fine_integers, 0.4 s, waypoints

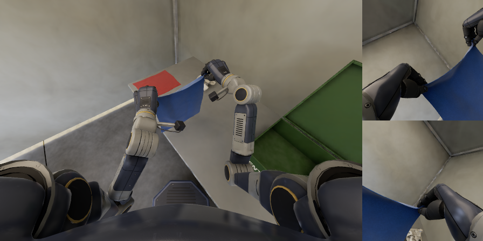R 591 -112 365, 64 31 -71, 64 31 71, 0, tips 13 41 125, 21 50 125, 3 50 127, -13 47 121, -27 49 109. L 447 105 364, 70 7 -71, -71 -7 -71, 0, tips 15 -42 125, 21 -52 126, 4 -49 126, -13 -47 122, -27 -49 109. Base. Head 0 57. Camera 101 -3 724, 54 0 -84, 0 -100 0
59115,-11153,36500,13700,21801,9036,0,1250,4056,12470,2090,4999,12539,344,5025,12720,-1262,4667,12112,-2739,4881,10923,44734,10452,36370,-18382,16577,-6861,0,1490,-4208,12509,2102,-5221,12618,417,-4933,12628,-1274,-4715,12172,-2716,-4935,10937,0,0,0,-1,9959

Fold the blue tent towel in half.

59217,-11003,36459,13691,21812,9009,0,1690,6140,11651,1963,3922,12094,453,4161,12275,-1262,4661,12113,-2733,4878,10923,44841,10603,36317,-18398,16577,-6865,0,1700,-6327,11665,1960,-3721,11995,470,-4339,12291,-1274,-4710,12172,-2709,-4931,10937,-280,-3701,544,30,9943
